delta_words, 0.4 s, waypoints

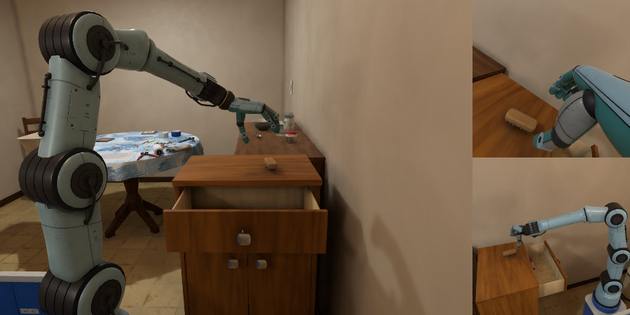R 78 198 1076, 32 92 20, 93 -35 12, 87, tips 17 3 148, 25 108 149, 5 108 149, -15 108 145, -32 106 130. Camera 495, -1 26 97, 100 3 0

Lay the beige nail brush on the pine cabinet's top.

R up 2 tipaway 0 open 1t500501500i500500500m500500500r500500500l499504498
